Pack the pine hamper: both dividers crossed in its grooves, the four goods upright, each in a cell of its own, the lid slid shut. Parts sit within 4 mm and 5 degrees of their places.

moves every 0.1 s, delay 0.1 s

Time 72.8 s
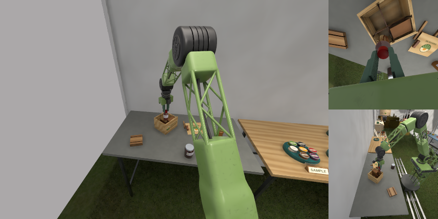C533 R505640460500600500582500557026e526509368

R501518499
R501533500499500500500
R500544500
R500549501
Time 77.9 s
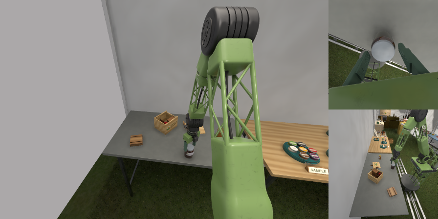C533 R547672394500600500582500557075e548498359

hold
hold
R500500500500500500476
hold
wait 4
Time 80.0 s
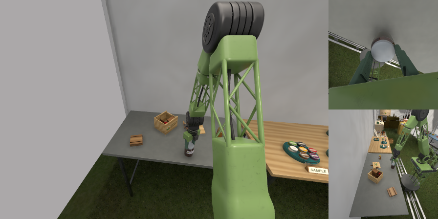C533 R547667394500600500582500557056e548496356

R489446522500503500500
R484452534500505500500
R478464545501506500500
R475473551501506500500
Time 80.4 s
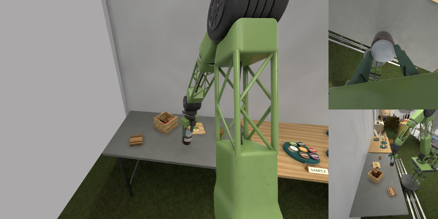C533 R540644408500600500586500551056e545487341

R473482555501507500500
R472490557500507500500
R472495557500507500500
R472498557501507501500
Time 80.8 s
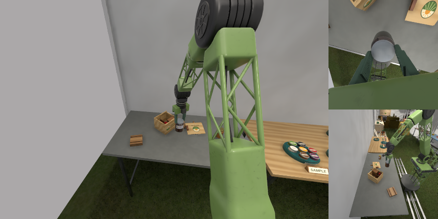C533 R528638433501600499591500542056e539494352

R472499557501507501500
R472500557501507500500
R472500557501507500500
R472500555501507500500
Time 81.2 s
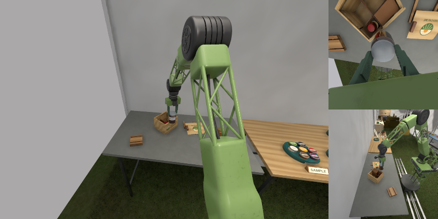C533 R515638458500600499595500532056e532506367

R476500549501506500500
R480500540501505500500
R487499527501504500500
R493499516
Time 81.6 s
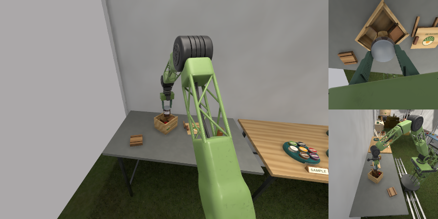C533 R507639475500600500597500524056e527517377

R497499507
hold
hold
hold
hold
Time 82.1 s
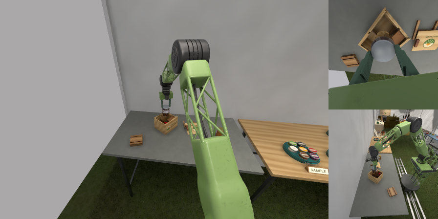C533 R506639477500600500597500524056e526518379

R501502506
R502506513499500500500
R502515517
R501522517
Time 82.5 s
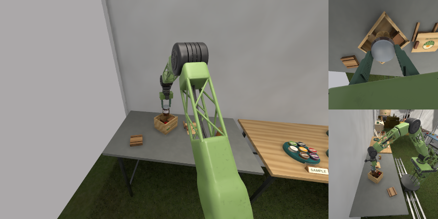C533 R506641481500600499597500524056e526521381

R500533510
R500541503
R500542499
R500537500
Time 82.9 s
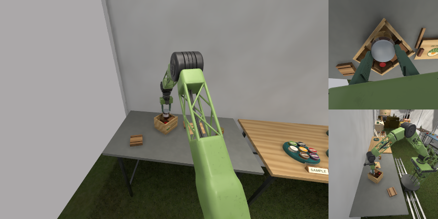C533 R506659484500600500597500524056e525532390

R500529500
R500519500
R500512499
R500509500
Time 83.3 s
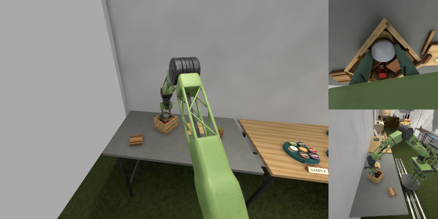C533 R506670484500600499597500524056e524537394

hold
hold
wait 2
R500500500500501500510
R500500500500501500504
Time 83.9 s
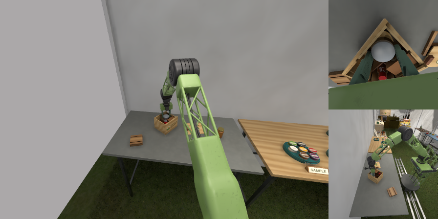C533 R506671485500600499597500524056e524538395

hold
hold
hold
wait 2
R500492500
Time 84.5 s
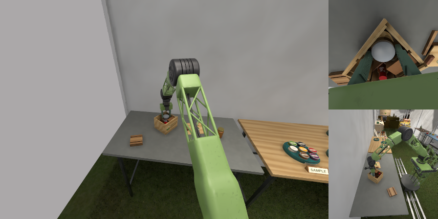C533 R506671485500600499597500523061e524538395

R501483500
R502470499
R505465498
R516472494
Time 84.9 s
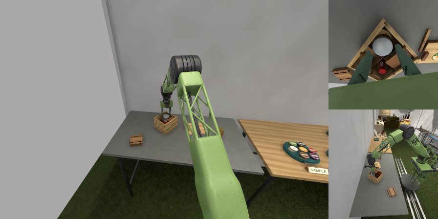C533 R507661484500600500597500523061e525534392

R528486489500500500505
R541497485
R551502481
R556504479
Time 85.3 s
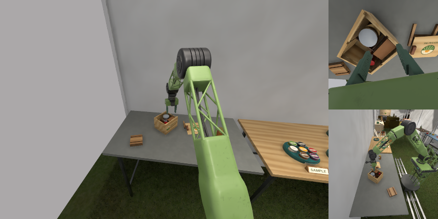C533 R524656478500600500597500523066e536524386

R556505479
R556504479
R556505480
R556504480
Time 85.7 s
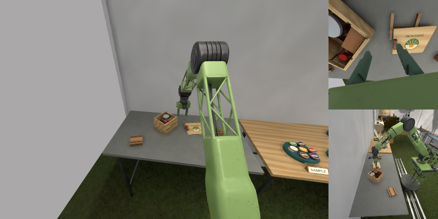C533 R549659469500600500597500523066e550519382

R556504479
R556505479
R556505479
R556504480
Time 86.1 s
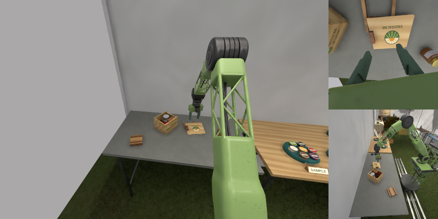C533 R573661460500600500597500523066e565516378

R556504479
R555504480
R555504479500500500500
R555505480
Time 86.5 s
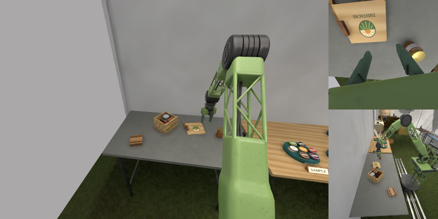C533 R598662451500600500597500523066e580514374

R554505480
R546504483
R537503486
R525502491
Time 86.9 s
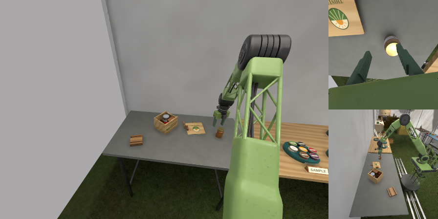C533 R618664443500600500597500523066e593514371

R516501495
R507500498
hold
hold
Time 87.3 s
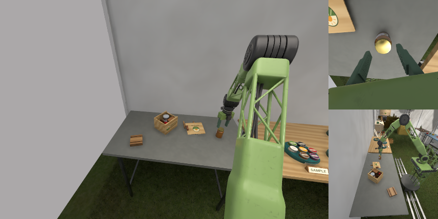C533 R622664442500600500597500523066e595515370

hold
hold
R500506500
R500513499
R500517500
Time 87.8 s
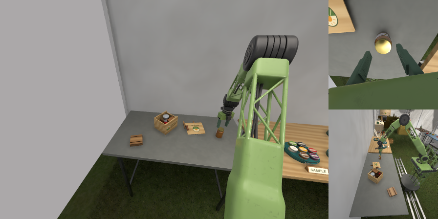C533 R622666442500600500597500523066e596516371

R500515500
R500513500
R500510500
R500505500
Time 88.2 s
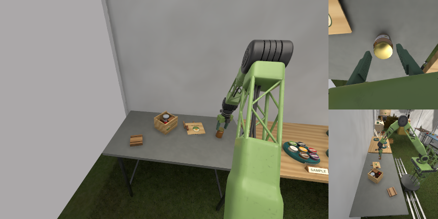C533 R622673442500600500597500523066e597519374

hold
R500500500
hold
R500500500500499500476
hold
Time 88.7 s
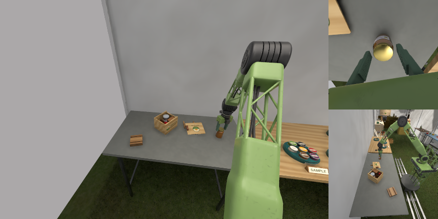C533 R622673442500600500597500524066e597519374

hold
hold
hold
hold
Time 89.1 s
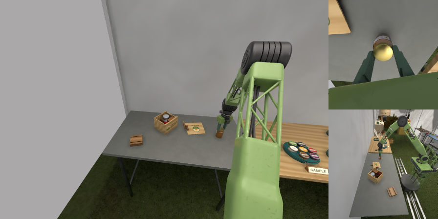C533 R622673442500600500597500524047e597519374

R500500500500501500492
hold
R500500500500500500500
hold
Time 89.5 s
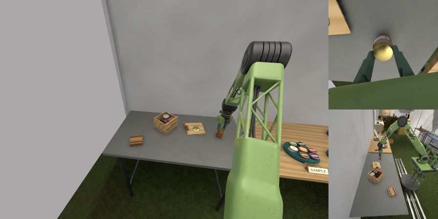C533 R622673442500600500597500524046e597519374

hold
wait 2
R500492500
R499481500
R495463501
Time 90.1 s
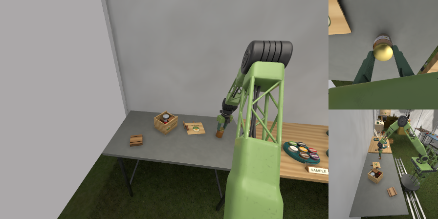C533 R622670442500600500597500524046e596517372

R489451503500501500500
R477447505500502500500
R464452507500503500500
R453463511500504500500
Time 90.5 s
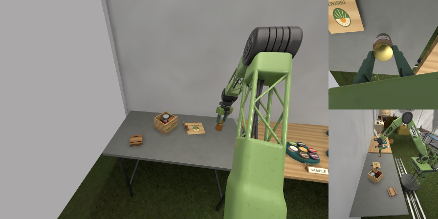C533 R612649444500600500598500521046e586506363

R447472512500505500500
R443482513500506500500
R440488513500506500500
R439494514500505501500
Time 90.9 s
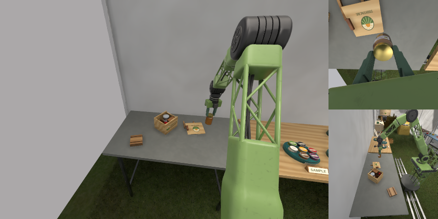C533 R588640449500600500599500512046e572502362

R439497514500505501500
R439499513500506500500
R439500514501506500500
R439500514501505500500
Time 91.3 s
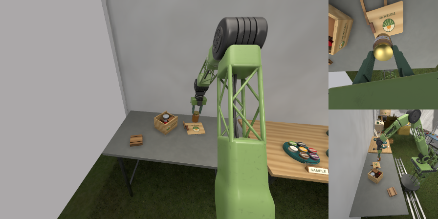C533 R561639455500600500600500504046e557504365

R440499513500505500500
R439499514500506501500
R439499514500506501500
R439499513500505500500
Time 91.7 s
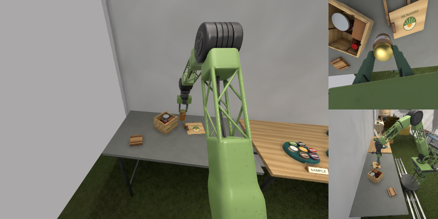C533 R534639461500600500600500495046e542507369

R439499513500505500500
R440499514500506500500
R442499514501506500500
R449500511501505501500
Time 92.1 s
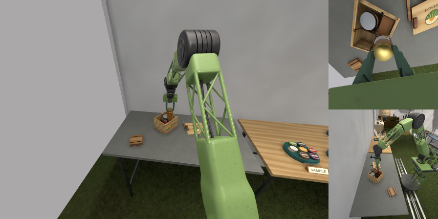C533 R508640467501600500599499487046e528512373

R458499508500504501500
R472499506
R483500505500501500500
R493499502
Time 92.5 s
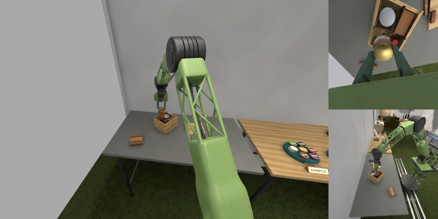C533 R494640470500600500599500483046e520516375

hold
hold
hold
hold
R500506500
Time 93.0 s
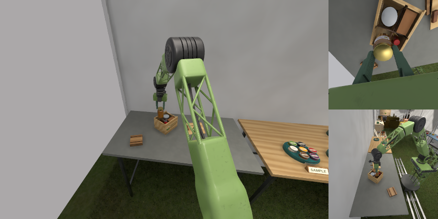C533 R494640470500600500598500483046e520516375

R500517500
R500533500
R501544499500501501500
R500547500
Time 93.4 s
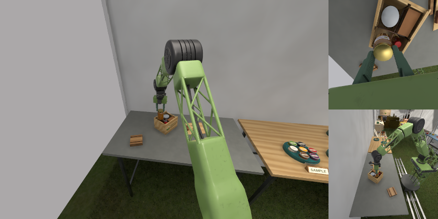C533 R494650470500600500598500483046e519521380

R500543500500500500500
R500533499
R500523500
R500514500
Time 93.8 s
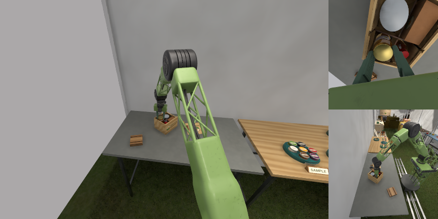C533 R494668470499600500598501482046e517529386

R500510500
hold
R500500500
hold
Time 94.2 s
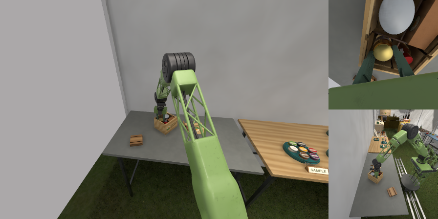C533 R494671470499600500598501482046e517531387

hold
R500500500500500500510
R500500500500500500504
hold
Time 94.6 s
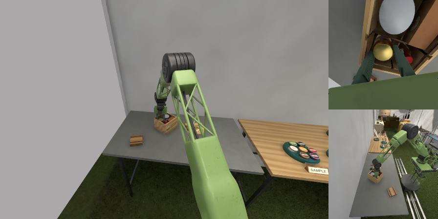C533 R494671471499600500598501482056e517531388

hold
hold
hold
R500492500
R500483500
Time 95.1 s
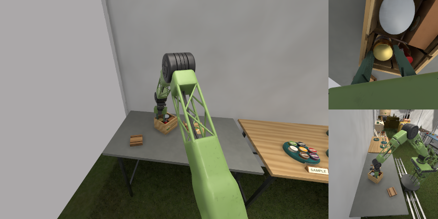C533 R494671471499600500598501482050e517530387

R502477499
R506477499501499500500
R521481498502498500500
R537487496503496500500
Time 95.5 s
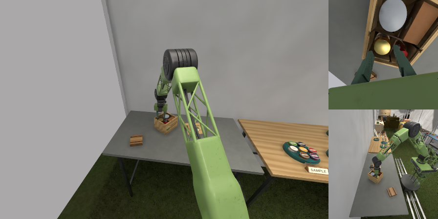C533 R496662470499600501599501483050e520524383

R551492495504495499500
R558494494504494499481
R561496494504493499500
R562499494504493499500
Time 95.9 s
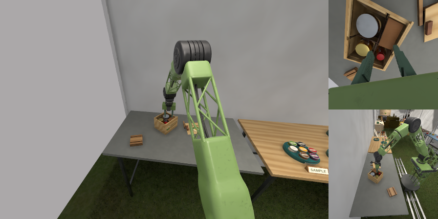C533 R519658468500600507600501491045e534517379

R561504493505494499500
R559510494505494499500
R553523495504495499500
R544534496503496499500
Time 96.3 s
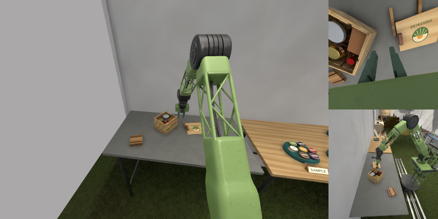C533 R545661465500599514600500501031e549515378

R529539497502497499500
R515537498501498499500
R506528499
R502517500
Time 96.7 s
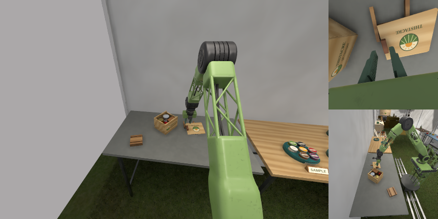C533 R556678464500599516600499505031e555523385

R500507500
hold
R500500500
hold
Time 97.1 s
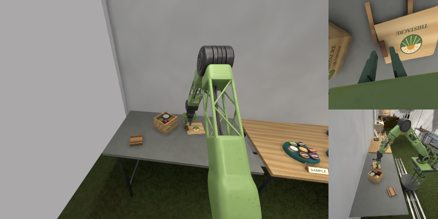C533 R556681464500599516600499505031e555524387

hold
hold
R500506500
R499512500
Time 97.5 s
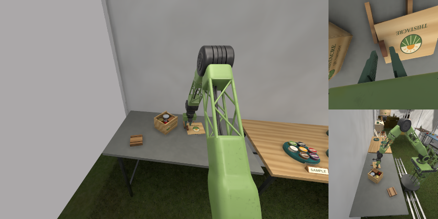C533 R556681464500599517600499505031e555524387

R499517499500500499500
R500517499
R500514500
R501510500
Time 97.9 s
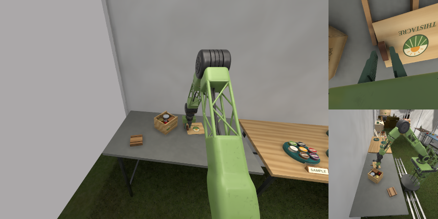C533 R556688464501599517600498505031e554528390

R500504499
R500502500
hold
hold
R500500500500500500468
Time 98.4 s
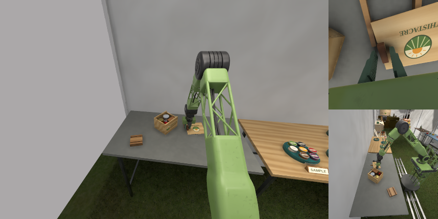C533 R556690464501599517600498505031e554529391

hold
hold
hold
hold
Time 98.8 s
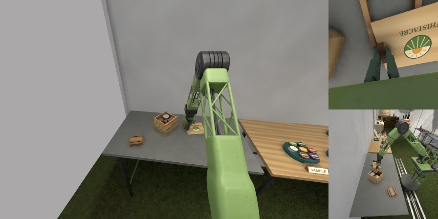C533 R556690464501599517600498505015e554529391

hold
hold
hold
R500492500
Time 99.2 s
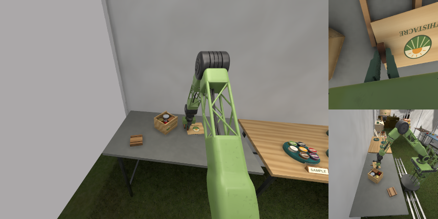C533 R556690464501599517600498505014e554529391

R500482500
R500466501500501500500
R500453504500504501500
R499446510500513502500
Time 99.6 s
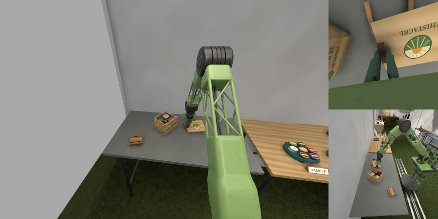C533 R556679464501599517600498504014e554525387

R497448517499522503500
R496459524498529504500
R496472528498534505500
R496484530499536505500
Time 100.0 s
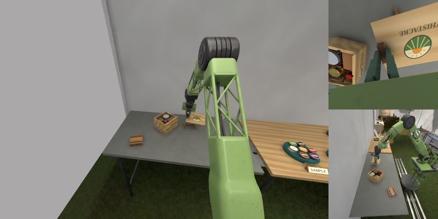C533 R554658474501599514592504461014e553517380

R495491530499537504500
R495496530498537504500
R495500530498537504500
R495501530499537503500
